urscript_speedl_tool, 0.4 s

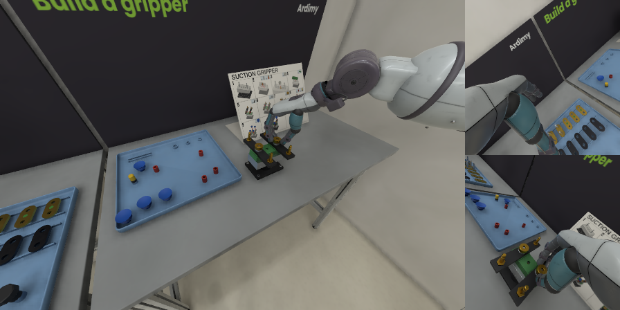R 159 312 438, -4 100 3, -79 -5 61, 18, tips 21 40 152, 34 79 154, 8 77 154. L -618 81 112, 0 100 0, 26 0 -97, 119, tips 21 14 152, 30 -130 154, 6 -130 154. Base. Head -15 42. Camera 438, 0 67 75, 100 0 0

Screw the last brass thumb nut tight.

speedl(in_tool([0.001, -0.001, 0.002, 0.02, -0.07, 1.34]), a=5) # right
rq_move(248) # right
set_thumb([0.001, 0.002, 0.000]) # right
set_index([0.000, 0.000, 0.000]) # right
set_middle([0.000, 0.000, 0.000]) # right
speedl(in_tool([0.000, 0.000, 0.000, 0.00, 0.00, 0.00]), a=5) # left
rq_move(0) # left
set_thumb([0.000, 0.000, 0.000]) # left
set_index([0.000, 0.000, 0.000]) # left
set_middle([0.000, 0.000, 0.000]) # left
set_base([0.000, 0.000, 0.000])
set_head([0.00, 0.00])
